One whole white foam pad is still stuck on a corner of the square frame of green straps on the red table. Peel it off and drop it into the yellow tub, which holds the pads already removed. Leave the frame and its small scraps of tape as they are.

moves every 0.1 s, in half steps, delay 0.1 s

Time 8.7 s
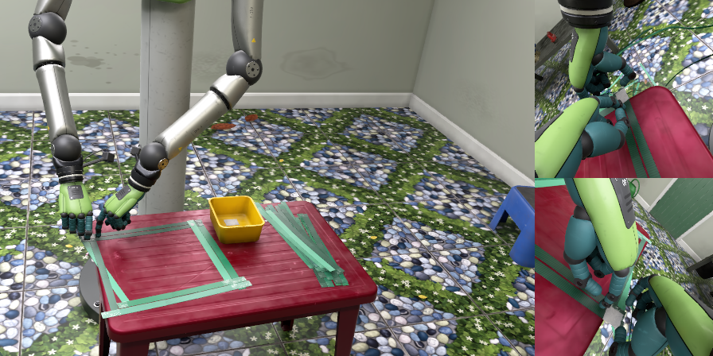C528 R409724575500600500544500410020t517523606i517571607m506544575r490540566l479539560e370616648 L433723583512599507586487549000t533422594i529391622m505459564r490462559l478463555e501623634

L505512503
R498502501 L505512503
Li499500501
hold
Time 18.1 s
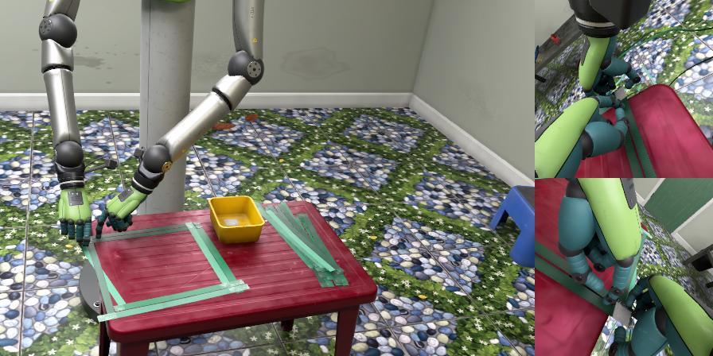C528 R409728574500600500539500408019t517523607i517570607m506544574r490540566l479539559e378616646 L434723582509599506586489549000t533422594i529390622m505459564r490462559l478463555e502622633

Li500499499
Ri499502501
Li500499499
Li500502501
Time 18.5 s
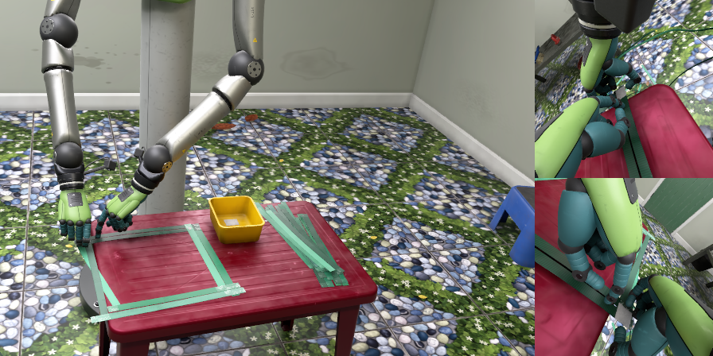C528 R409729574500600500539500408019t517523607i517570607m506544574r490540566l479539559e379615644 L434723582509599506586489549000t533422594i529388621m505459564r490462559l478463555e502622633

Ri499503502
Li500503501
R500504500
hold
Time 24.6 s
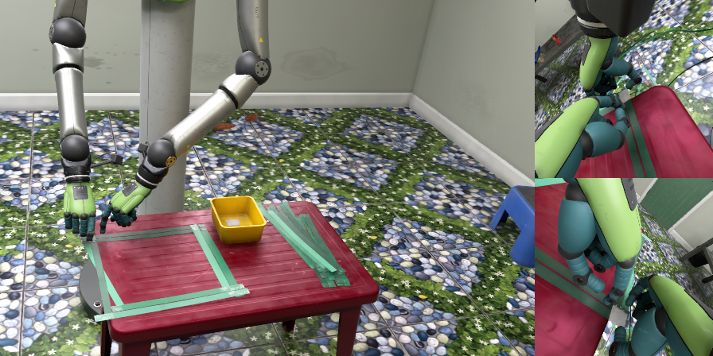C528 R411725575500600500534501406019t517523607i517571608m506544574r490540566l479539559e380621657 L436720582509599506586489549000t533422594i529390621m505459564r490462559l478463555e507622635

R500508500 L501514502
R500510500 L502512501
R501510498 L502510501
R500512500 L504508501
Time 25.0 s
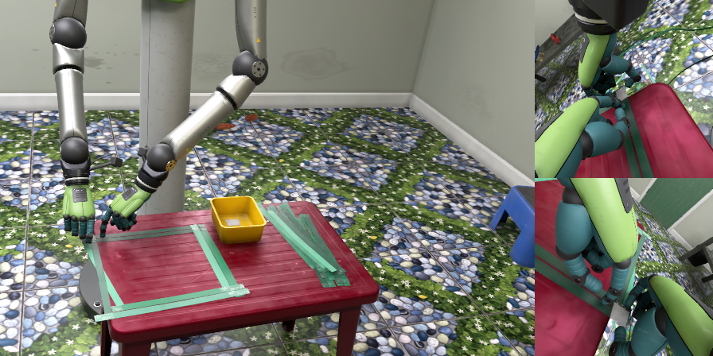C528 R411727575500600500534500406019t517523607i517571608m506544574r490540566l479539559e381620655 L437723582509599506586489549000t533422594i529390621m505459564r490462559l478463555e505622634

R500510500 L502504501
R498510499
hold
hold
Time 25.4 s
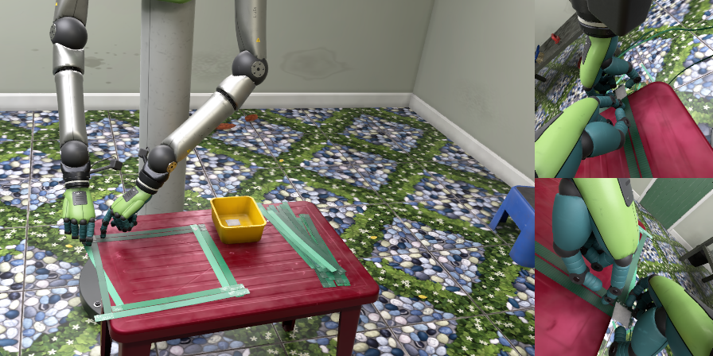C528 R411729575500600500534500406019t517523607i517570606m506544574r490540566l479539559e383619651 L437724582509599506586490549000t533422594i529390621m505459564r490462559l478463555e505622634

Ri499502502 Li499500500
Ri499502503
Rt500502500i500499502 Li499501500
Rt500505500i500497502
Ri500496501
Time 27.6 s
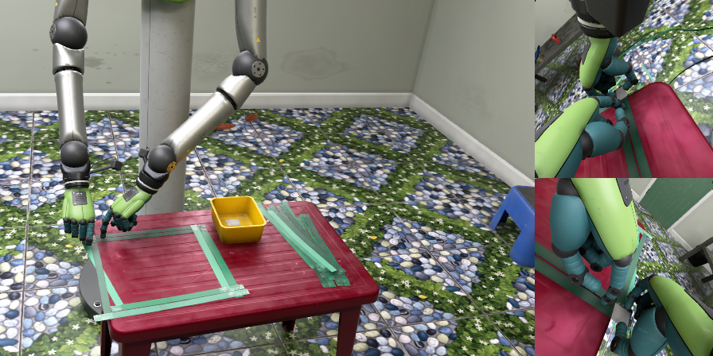C528 R411728575500600500534500406011t518528607i518565607m506544567r490541559l479541554e383619651 L437723582509599505586490549000t533422594i529390621m505459564r490462559l478463555e505622634

hold
R499504504
R499502504
R499500502t500505498m500500501r500500501l500499501
R500498500t500504498i501496499r500500502l500499502 Li499502501
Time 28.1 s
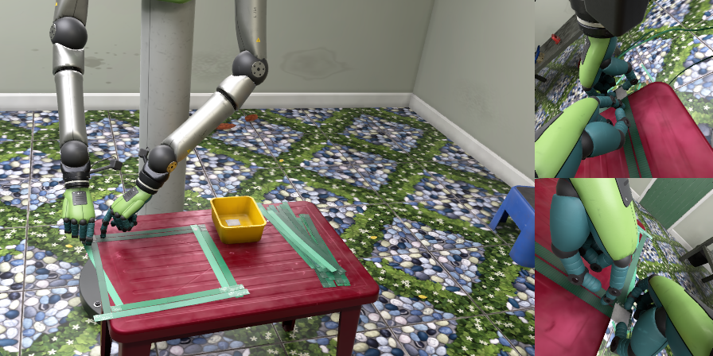C528 R411728575500600500534500406011t517528607i518565607m506544568r490541560l479541554e383619651 L437724582509599506586490549000t533422594i529390621m505459564r490462559l478463555e505622634

R500494500
R500492500
R500492500
R501492498t500505497i500495498m500500501
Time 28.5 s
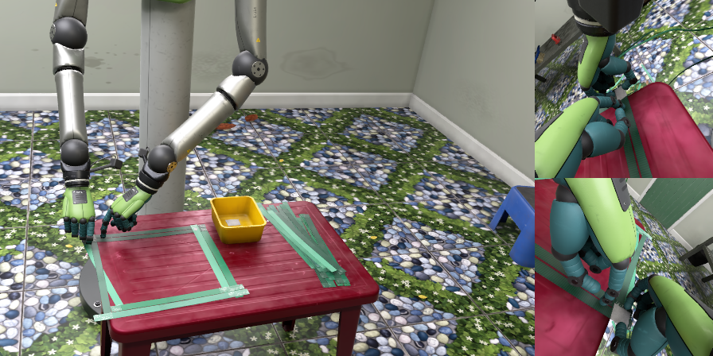C528 R411727575500600500534500406011t518528607i518564607m506544569r490541562l478540556e382619653 L437723582509599506586490549000t533422594i529391622m505459564r490462559l478463555e505622634

R501492498
Rt500507497i501493498 Li499501500
hold
Rt500508496i501492496m500500499r500500499l501500499
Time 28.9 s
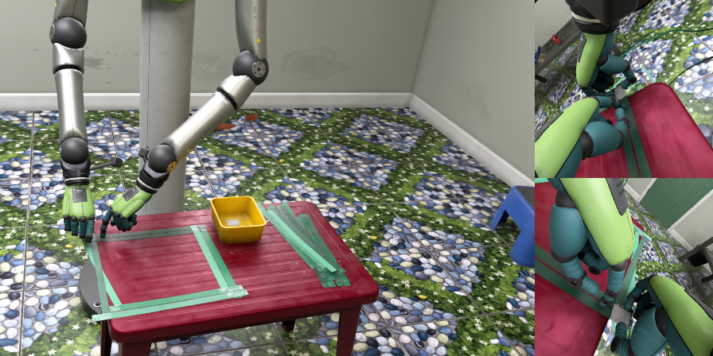C528 R411726575500600500534500406011t517528607i518564608m506544570r490541562l478540556e382620654 L437723582508600505587490549000t533422594i529390622m505459564r490462559l478463555e505622634

hold
R500496500t501510495i502491495
R500492500
R500488500
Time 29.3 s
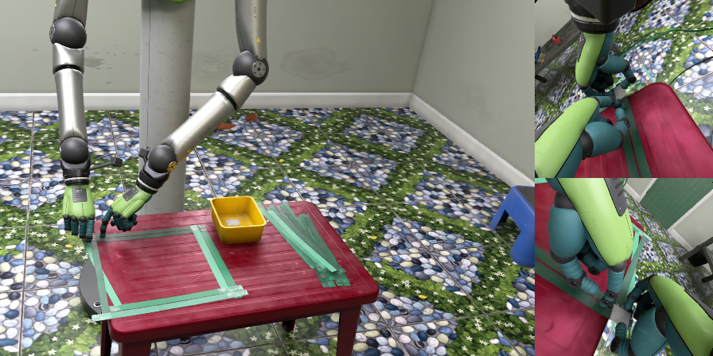C528 R411726574500600500534500406011t517528607i518564608m506544569r490541561l479540555e381620655 L437723582508600505587490549000t533422594i529390621m505459564r490462559l478463555e505622634

R500488500t500512494i501490495m500500499r499501499l500501499
R500486500 Li500501501
R500486500t501513493i502488494m500500498r500501499
R502490499
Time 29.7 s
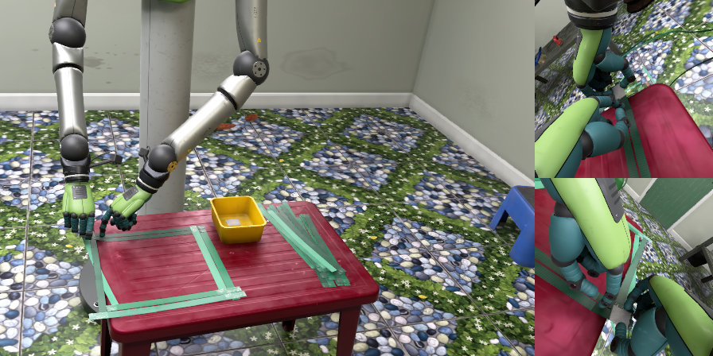C528 R411724575499600500534500406011t517528608i518564608m506544568r490542560l479540555e380621657 L437723582507600505587491549000t533422594i529389621m505459564r490462559l478463555e506622634

R499498502t501507498i501494499r500500499l500500499
Rt499492505i498504506m500500507r500498506l500498505 Li500499499
Rt499495505i499501506
Rt499497503i499499503
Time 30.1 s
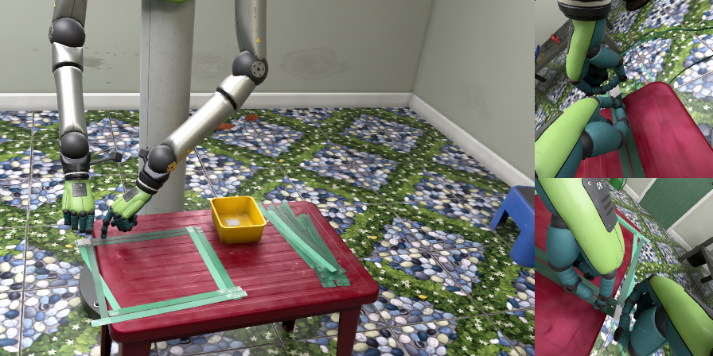C528 R411722575500600500534500406000t518539603i519553605m507543568r490541561l478540555e380621659 L437724583509599506586490549000t533422594i529391622m505459564r490462559l478463555e505622634

Rt500502501i501496500
R496500499t500498500i499506500 L500500500500500500500
R475502493500498500500t500492501i498513500 L498494499
R453506489t500487501i498517500 L499488498
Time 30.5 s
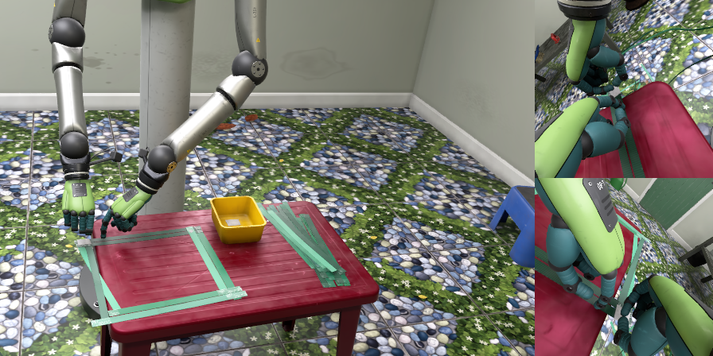C528 R411722575500600500534500406000t517536606i519554608m507544574r490540566l478539559e379621659 L437724583509599506586489549000t533422594i529390621m505459564r490462559l478463555e505622634

R445510498 L497484497
R450516509t499493501 L498484499
R460524510501498498500t499498499 L500482500
R477528508 L502484501
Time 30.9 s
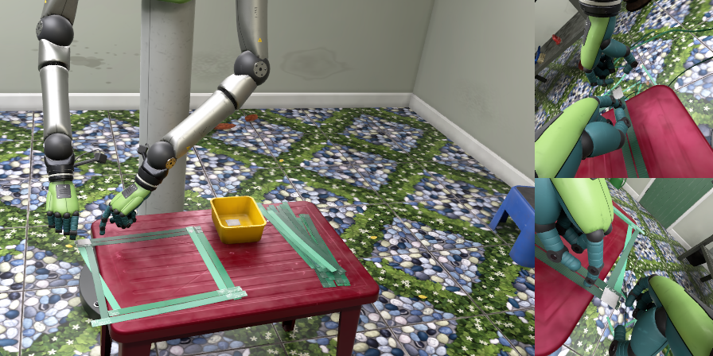C528 R400725574500600500535500406019t517523608i517571608m506544574r490540566l478539559e372619655 L436720582509599506586489549000t533422594i529390621m505459564r490462559l478463555e506622634

R501526511501500498500t500500499 L502490501
R511524511502500499500e517480453
R497514497499500502500e515478450
R490506491e512490478
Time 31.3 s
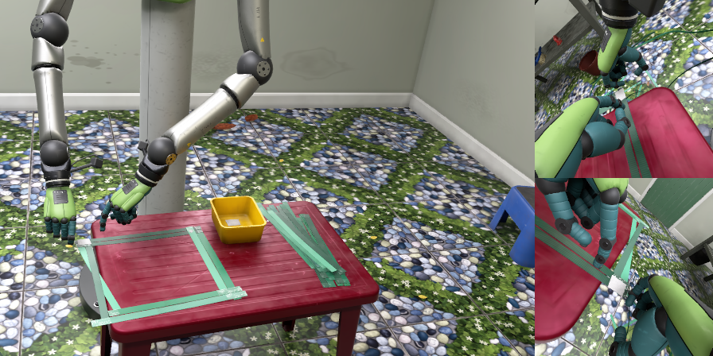C528 R400730577501600501536501407019t517523607i517571608m506544574r490540566l478539559e372615646 L437718582509599506586489549000t533422594i529390621m505459564r490462559l478463555e508622635

R509502505e508508515
R528500512501500498500e511520536
R522496510e515524545
R514496510e515522545
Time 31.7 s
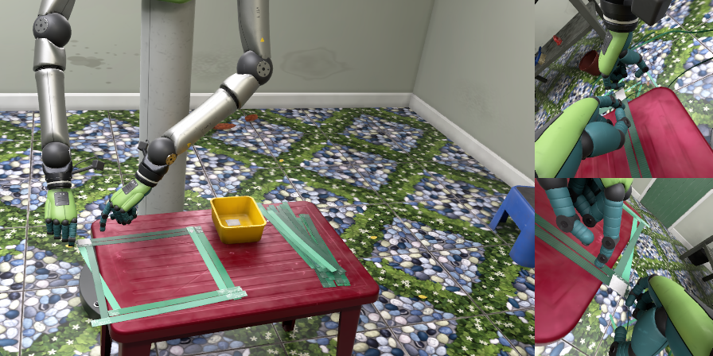C528 R401731577501600500535500406019t517523607i517571608m506544574r490540566l478539559e374616647 L437718582509599506586489549000t533422594i529390621m505459564r490462559l478463555e508622635

R511496511499500502500e514518539
R514496510e514514531
R514498508e513508520
R509500505
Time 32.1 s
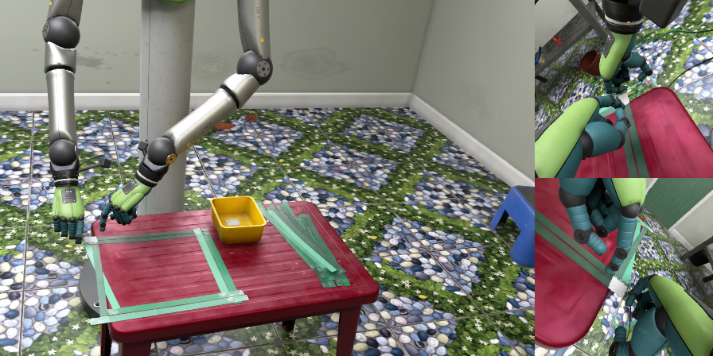C528 R404730579500600500535500406019t517523607i517571608m506544574r490540566l478539559e377620656 L437718582509599506586489549000t533422594i529390621m505459564r490462559l478463555e508622635

hold
hold
R494498498
R490494497 L501500498
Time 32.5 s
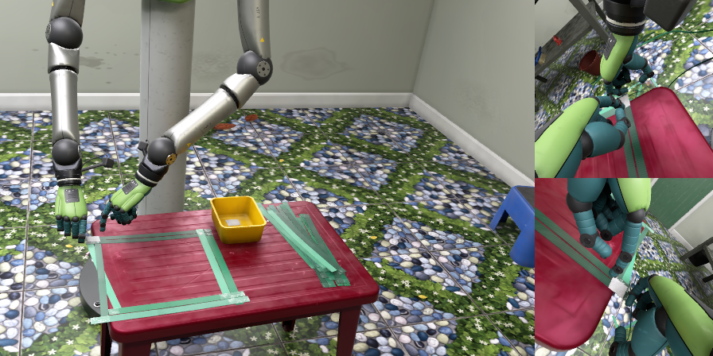C528 R405730580500600500535500406019t517523607i517571608m506544574r490540566l478539559e378620657 L437718582509599506586489549000t533422594i529390621m505459564r490462559l478463555e508622635

R493484496 L503498490
R500474494 L504496485
R506478493501502498500 L503504488
R512486493501504498500 L501514496
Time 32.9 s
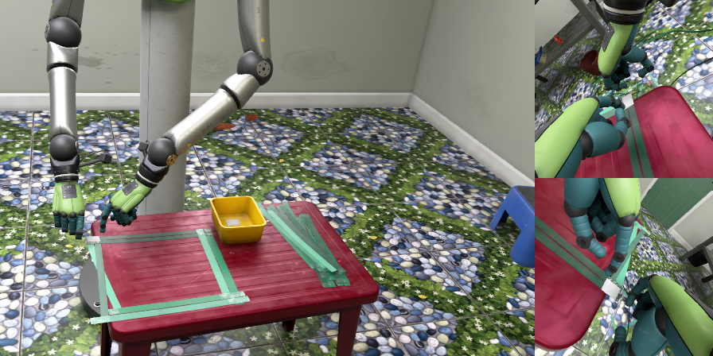C528 R404726578500600500535500406019t517523607i517571608m506544574r490540566l478539559e377621660 L437718580509599506586489549000t533422594i529390621m505459564r490462559l478463555e508622634

R523490490501506496500 L500516500
R533492486502506494500 L500514500
R532496488501506496500 L500514500
R528500487499506496500 L502512501
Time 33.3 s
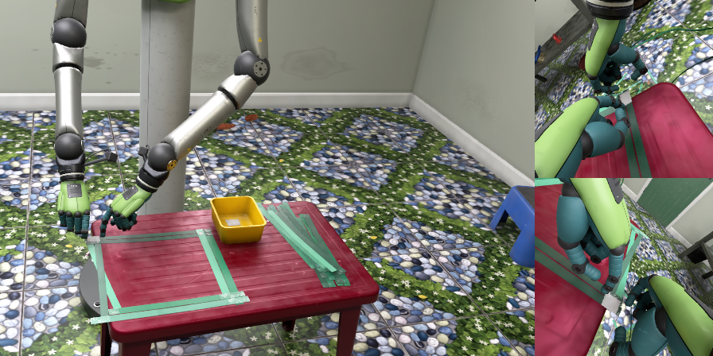C528 R410724576503600501531500405019t517523607i517571608m506544574r490540566l478539559e380622661 L437721580509599506586489549000t533422594i529390621m505459564r490462559l478463555e506622632

R519504493 L503512503
R510504492501502498500 L501510502
R503502497
L502502501
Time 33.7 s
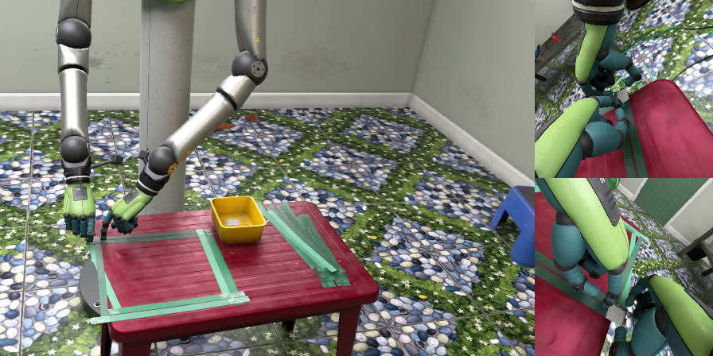C528 R413725574505600501529499404019t517523607i517571608m506544574r490540566l478539559e384621657 L438724580509599506586489549000t533422594i529390621m505459564r490462559l478463555e505622632

hold
hold
R502508501499502502500 Li500501501
R503516503498502506500e513496489
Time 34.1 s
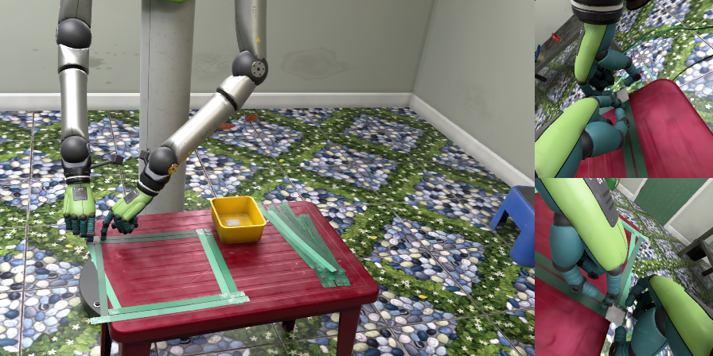C528 R413725574505600501528499404019t517523607i517571608m506544574r490540566l478539559e384621657 L438724580509599506586490549000t533422594i529389621m505459564r490462559l478463555e505622632

R504514501
R500512500499500504500
R502512501
R502510501
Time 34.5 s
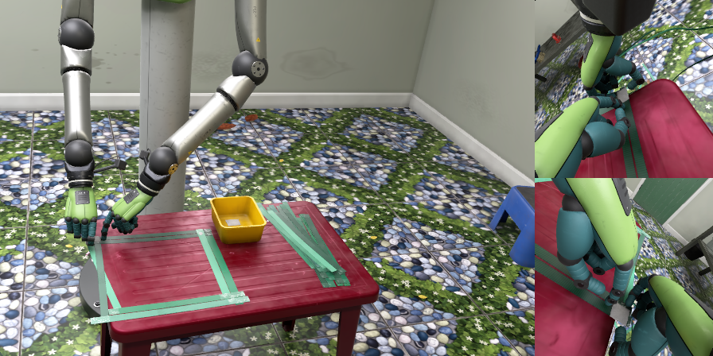C528 R414728575502600500528499404019t517523607i517571608m506544574r490540566l478539559e387620654 L438724580509599506586490549000t533422594i529390622m505459564r490462559l478463555e505622632

hold
Ri499502501
hold
Ri499503502
hold
R497506503
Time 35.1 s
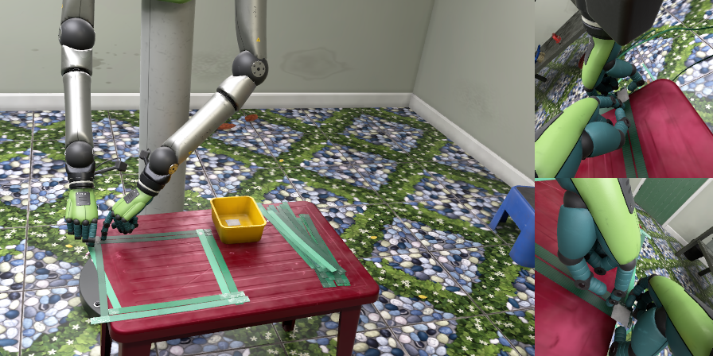C528 R414728574502600499528499404019t517523607i517570606m506544574r490540566l478539559e388619653 L438724580509599506586490549000t533422594i529390621m505459564r490462559l478463555e505622632

Rt501503500i500499502
Rt501505500i500497502
Ri500496502 Li500500499
Rt500503500i500496501
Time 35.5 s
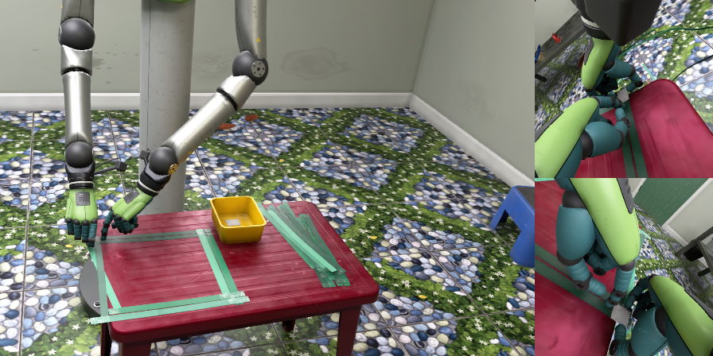C528 R414728574502600499528498404014t517526607i517568607m506544574r490540566l478539559e388619652 L438724580509599506586490549000t533422594i529390621m505459564r490462559l478463555e505622632

Rt500502500i500496501 Li500501500
Rt499497500i500496501 Li499502501
Ri500496501
Ri500496501
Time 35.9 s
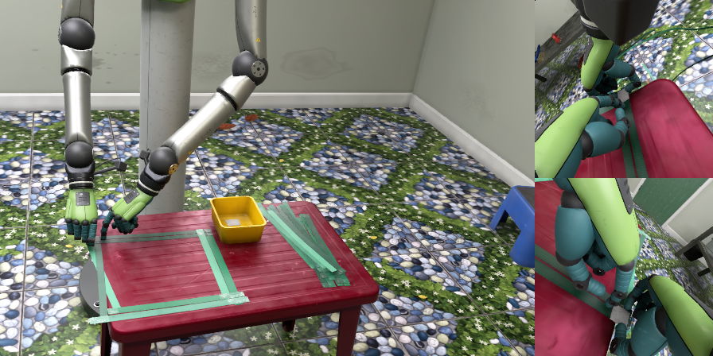C528 R414728574502600499528499404012t517526607i518564607m507544574r490540566l478539559e388619652 L438724580509599506586490549000t533422594i529390621m505459564r490462559l478463555e505622632

Ri500496501
Ri500496501
Rt500501499i500500501
Rt500505498i500499499r500500499
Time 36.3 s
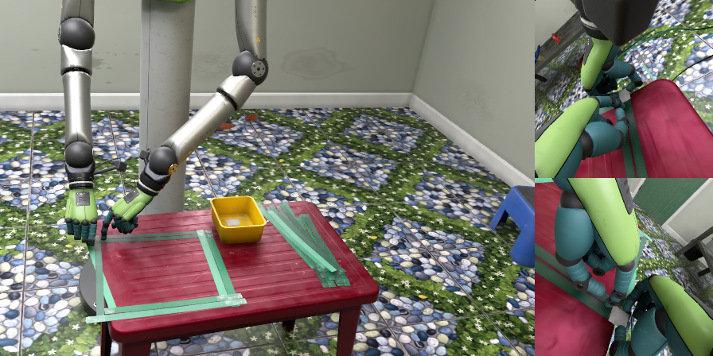C528 R414728574502600499528499404013t517524607i518561607m507544574r490540566l478539559e388619652 L438724580509599506586490549000t533422594i529390621m505459564r490462559l478463555e505622632

Rt501506498i501497498m500500497r500500497l501501498
hold
R499506504t500503499m500500497r500500497l501500497
Ri500495499m500500497r500500497l500500498
